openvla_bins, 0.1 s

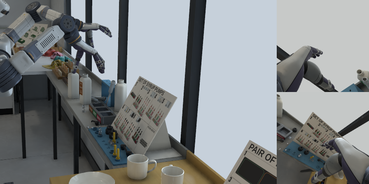R -219 -93 1621, -4 97 25, 93 -6 36, 96, tips 15 -12 123, 21 106 124, 4 106 125, -13 107 122, -28 104 102. L -208 -288 2107, 45 74 50, -84 55 -6, 96, tips 15 12 123, 21 -106 124, 4 -106 125, -13 -107 122, -28 -104 102. Base. Camera 659, 4 -97 -25

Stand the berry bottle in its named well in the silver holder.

128 128 128 128 128 128 255 128 128 128 128 128 128 128 128 128 128 128 128 128 128 128 115 133 143 110 98 125 255 128 128 128 128 128 128 128 128 128 128 128 128 128 128 128 128 128 128
